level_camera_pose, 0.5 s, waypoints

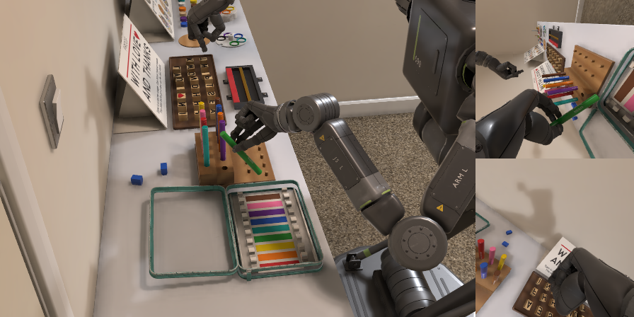R -91 599 1264, 0 100 0, -99 0 -13, 0, tips 21 44 80, 18 47 124, 6 44 75, -10 40 67, -22 39 60. L -7 683 951, -77 63 -10, 12 -1 -99, 9, tips 15 -35 124, 23 -59 125, 7 -58 125, -10 -42 56, -22 -41 51. Base. Camera 851, -1 61 80, 100 1 0
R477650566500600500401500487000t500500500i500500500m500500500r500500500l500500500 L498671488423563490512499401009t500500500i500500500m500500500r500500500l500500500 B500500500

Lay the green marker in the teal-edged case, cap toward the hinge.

Rt500501500i500501500r500500501l500500501 L505680470473596496513500401000t501491497i499505498m500505498l501500500
